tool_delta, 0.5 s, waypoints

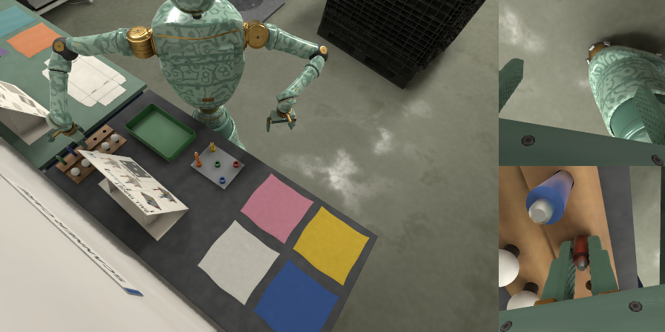R -779 1179 738, 0 100 1, -81 0 59, 15. L 199 1127 829, 0 100 0, -99 0 -16, 110. Base. Camera 1227, 3 88 47, 100 -4 0

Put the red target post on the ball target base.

R499499453500500500485 L500500500 B500500500
